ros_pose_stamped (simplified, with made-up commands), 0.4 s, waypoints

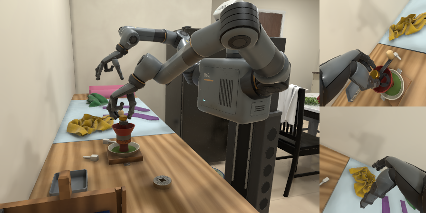R 447 -423 1088, -1 0 -100, 87 -49 -1, 96, tips 17 -13 122, 29 106 123, 6 107 125, -13 40 67. L 498 -121 971, 1 1 -100, -79 61 0, 34, tips 17 -21 123, 26 -72 125, 6 -72 125, -13 -40 66. Base. Camera 805 707 1204, -48 -85 -22, -87 49 1
right_pose: {position: {x: 0.4473, y: -0.4234, z: 1.0878}, orientation: {x: -0.865, y: -0.503, z: 0.002, w: 0.003}}
right_gripper: {position: 0.0960}
right_thumb: {thumb_x: 0.0168, thumb_y: -0.0129, thumb_z: 0.1219}
right_index: {index_x: 0.0291, index_y: 0.1060, index_z: 0.1235}
right_middle: {middle_x: 0.0056, middle_y: 0.1070, middle_z: 0.1246}
right_ring: {ring_x: -0.0131, ring_y: 0.0400, ring_z: 0.0667}
left_pose: {position: {x: 0.4976, y: -0.1213, z: 0.9706}, orientation: {x: -0.443, y: 0.896, z: 0.001, w: 0.004}}
left_gripper: {position: 0.0345}
left_thumb: {thumb_x: 0.0168, thumb_y: -0.0211, thumb_z: 0.1234}
left_index: {index_x: 0.0258, index_y: -0.0717, index_z: 0.1248}
left_middle: {middle_x: 0.0056, middle_y: -0.0724, middle_z: 0.1248}
left_ring: {ring_x: -0.0131, ring_y: -0.0400, ring_z: 0.0661}
base: {forward: 0.0000, left: 0.0000, turn_left: 0.000}

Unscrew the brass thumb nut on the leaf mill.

right_pose: {position: {x: 0.4474, y: -0.4240, z: 1.0878}, orientation: {x: -0.865, y: -0.503, z: 0.002, w: 0.003}}
right_thumb: {thumb_x: 0.0168, thumb_y: -0.0127, thumb_z: 0.1219}
right_ring: {ring_x: -0.0129, ring_y: 0.0400, ring_z: 0.0664}
left_pose: {position: {x: 0.4994, y: -0.1211, z: 0.9711}, orientation: {x: -0.146, y: 0.989, z: -0.001, w: 0.003}}
left_gripper: {position: 0.0344}
left_thumb: {thumb_x: 0.0170, thumb_y: -0.0214, thumb_z: 0.1233}
left_index: {index_x: 0.0258, index_y: -0.0723, index_z: 0.1248}
left_middle: {middle_x: 0.0056, middle_y: -0.0726, middle_z: 0.1250}
left_ring: {ring_x: -0.0131, ring_y: -0.0399, ring_z: 0.0667}
base: {forward: -0.0001, left: 0.0000, turn_left: 0.000}
